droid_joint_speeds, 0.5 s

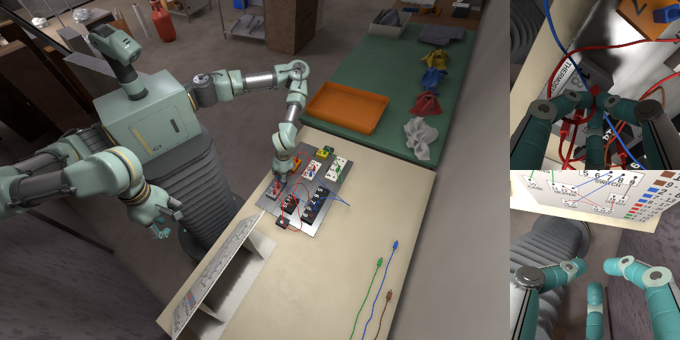R joints 126 30 -104 105 -93 106 -53, 436 -120 400, 0 0 -100, 0 -100 0, 23, tips 0 -19 146, 17 9 147, -17 10 147. L joints 86 71 -113 125 -129 80 120, 349 346 80, 0 -3 -100, 6 100 -3, 3, tips 0 10 146, 10 -5 146, -7 -4 146. Torso joints 441. Base. Camera 806 -26 947, -53 28 -80, 58 81 -10

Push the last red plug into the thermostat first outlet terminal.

[0.00, -0.01, 0.00, -0.01, 0.00, 0.00, 0.00, 0.84, 0.000, 0.000, 0.000, 0.000, 0.000, 0.000, 0.000, 0.000, 0.000, -0.05, -0.02, 0.00, -0.03, -0.01, -0.04, 0.02, 0.99, 0.000, 0.000, 0.000, 0.000, 0.000, 0.000, -0.002, -0.001, 0.002, 0.000, 0.000, 0.000, 0.000]
